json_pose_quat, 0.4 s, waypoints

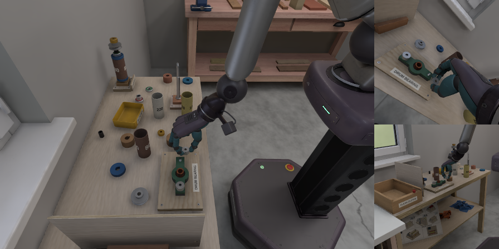R 508 89 64, 0 1 -100, 99 14 0, 16, tips 15 31 124, 24 61 125, 6 63 126, -10 43 56, -22 42 50. Base. Camera 506 493 572, 0 -71 -70, -100 -1 2
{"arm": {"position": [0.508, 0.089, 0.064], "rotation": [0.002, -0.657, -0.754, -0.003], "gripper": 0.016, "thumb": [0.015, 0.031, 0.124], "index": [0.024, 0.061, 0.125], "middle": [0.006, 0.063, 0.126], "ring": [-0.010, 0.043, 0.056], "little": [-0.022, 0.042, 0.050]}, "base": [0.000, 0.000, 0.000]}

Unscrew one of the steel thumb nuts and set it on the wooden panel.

{"arm": {"position": [0.498, 0.073, 0.040], "rotation": [0.001, -0.745, -0.667, -0.002], "gripper": 0.001, "thumb": [0.016, 0.047, 0.119], "index": [0.023, 0.054, 0.123], "middle": [0.005, 0.054, 0.122], "little": [-0.021, 0.042, 0.051]}}
